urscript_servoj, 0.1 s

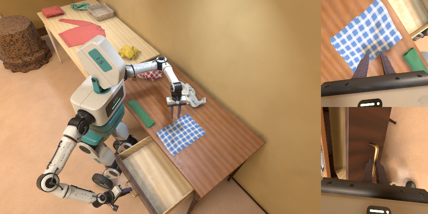R joints 17 82 -64 98 -32 28 -14, 369 -327 683, 35 63 -70, -35 -60 -72, 11. L joints 88 50 -81 103 -89 88 -7, 486 203 911, 9 -14 -99, -86 -51 -1, 36. Torso joints 308. Base. Camera 691 -705 2118, -21 60 -77, 93 37 3
servoj([0.2917, 1.4382, -1.1159, 1.7108, -0.5511, 0.4879, -0.2530]) # right
rq_move(234) # right
servoj([1.5273, 0.8662, -1.4058, 1.7908, -1.5557, 1.5345, -0.1167]) # left
rq_move(183) # left
set_torso([0.308])
set_base([0.000, 0.000, 0.0000])

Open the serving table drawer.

servoj([0.2751, 1.4694, -1.1109, 1.7082, -0.5193, 0.4979, -0.2884]) # right
rq_move(255) # right
servoj([1.5280, 0.8671, -1.4056, 1.7947, -1.5564, 1.5348, -0.1137]) # left
set_base([0.000, 0.000, -0.0001])
